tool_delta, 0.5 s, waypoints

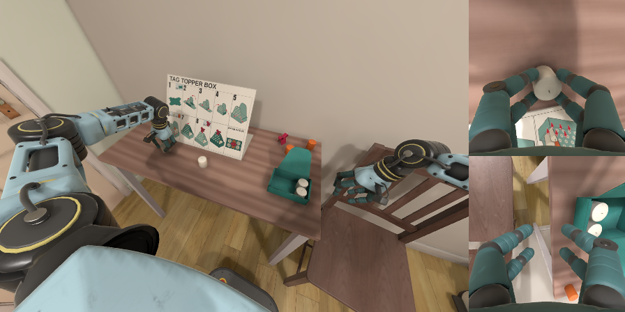R 372 476 262, -24 97 10, -89 -26 39, 36, tips 19 -26 131, 19 26 131, -19 26 131, -19 -26 131. L -338 529 542, -21 97 9, -89 -23 40, 21, tips 18 20 131, 19 -18 131, -19 -19 131, -19 17 131. Base. Head 27 48. Camera 567, 0 74 67, 100 0 0

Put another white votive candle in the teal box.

R500500500500500500499t500500500i500500500m500500500r500500500 L498503467500499500480t500489497i500513495m500514496r500487495
